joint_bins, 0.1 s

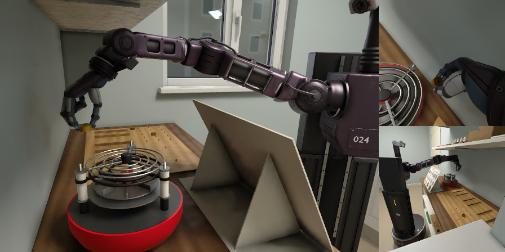R joints 13 112 -26 56 113 -56 5, 335 -700 236, 3 3 -100, 71 -70 0, 18, tips 13 24 104, 21 56 106, 6 54 105, -9 36 47, -18 35 43. Torso joints 635. Base. Camera 819 -391 375, -96 -15 -25, -16 99 2

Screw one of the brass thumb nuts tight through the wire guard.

91 126 158 116 141 130 112 10 128 128 128 128 128 128 128 128 128 128 128 128 128 128 128 129 128 128 128
